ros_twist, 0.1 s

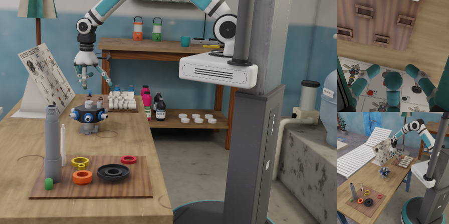R 624 186 106, -1 1 -100, 11 99 0, 98, tips 0 -119 127, 110 -36 130, 18 25 147, 13 -17 93, -29 -10 147. Base. Camera -483 1528 482, 44 -85 -27, -88 -47 6

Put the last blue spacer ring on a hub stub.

twist: {linear: {x: 0.140, y: -0.215, z: -0.054}, angular: {x: 0.03, y: 0.03, z: -0.26}}
gripper: {position: 0.098}
thumb: {thumb_x: 0.000, thumb_y: 0.000, thumb_z: 0.000}
index: {index_x: 0.000, index_y: 0.000, index_z: 0.000}
middle: {middle_x: 0.000, middle_y: 0.000, middle_z: 0.000}
ring: {ring_x: 0.000, ring_y: 0.000, ring_z: 0.000}
little: {little_x: 0.000, little_y: 0.000, little_z: 0.000}
cmd_vel: {linear: {x: 0.000, y: 0.000}, angular: {z: 0.00}}
